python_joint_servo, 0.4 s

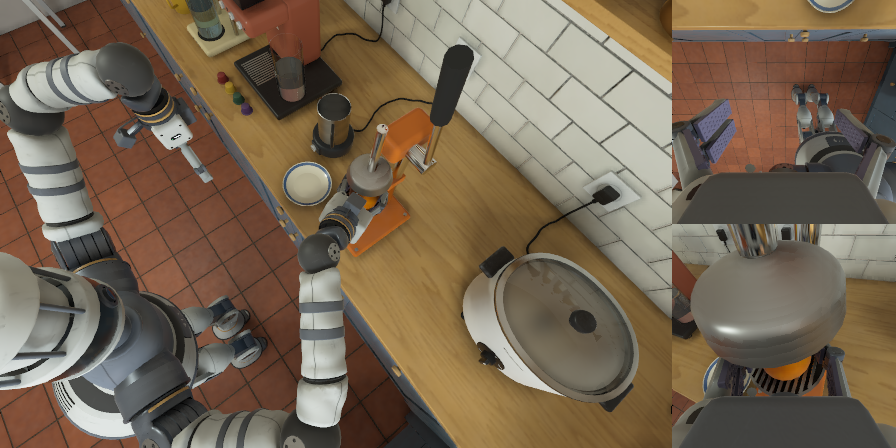R joints 142 30 78 88 -101 -48 55, 606 -49 207, 80 36 -49, 34 -93 -12, 64. L joints 170 39 67 86 -45 -111 46, 340 220 228, 0 0 -100, 0 -100 0, 120. Torso joints 402. Camera 366 -233 806, 21 25 -94, 80 -59 3
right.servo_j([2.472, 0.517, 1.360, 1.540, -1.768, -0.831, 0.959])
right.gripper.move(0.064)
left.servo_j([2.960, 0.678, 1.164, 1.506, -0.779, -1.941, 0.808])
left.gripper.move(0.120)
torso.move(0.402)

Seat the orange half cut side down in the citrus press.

right.gripper.move(0.086)
